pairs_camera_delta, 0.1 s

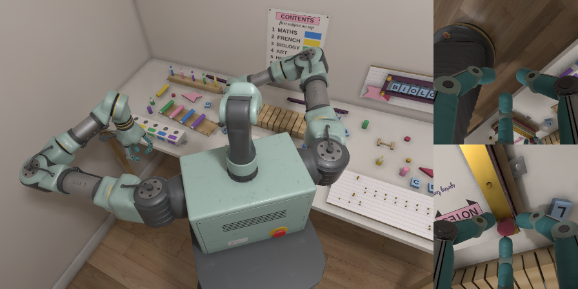R 95 -58 1235, 11 63 77, -21 -74 64, 29, tips 0 -22 147, 19 11 146, -20 11 146. L -280 30 1028, 11 63 77, -68 -52 52, 29, tips 0 23 147, 19 -11 147, -20 -11 147. Base. Camera 996, -10 -63 -77

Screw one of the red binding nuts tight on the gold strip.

R: position x=+1 y=+0 z=+0 grip=-2 thumb thumb_x=+0 thumb_y=+3 thumb_z=+0 index index_x=-2 index_y=-1 index_z=+0 middle middle_x=+2 middle_y=-1 middle_z=+0 | L: position x=+0 y=+0 z=+0 rotation rx=-0.1 ry=+0.0 rz=+0.0 grip=+1 thumb thumb_x=+0 thumb_y=+0 thumb_z=+0 index index_x=+0 index_y=+0 index_z=+0 middle middle_x=+0 middle_y=+0 middle_z=+0 | base forward=+0 left=+0 turn_left=+0.0
